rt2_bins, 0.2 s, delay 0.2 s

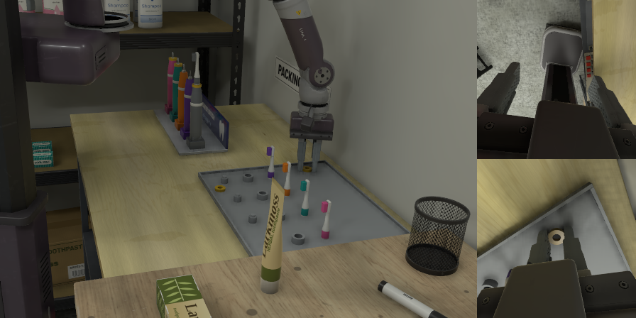R 188 -630 20, 0 0 -100, -2 -100 0, 21. L 334 103 327, 0 0 -100, 0 -100 0, 94. Base. Camera -1050 -503 549, 92 3 -39, 5 -100 5

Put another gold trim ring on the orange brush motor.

0 129 128 150 128 128 116 254 128 128 128 128 128 128 0 128 128 128
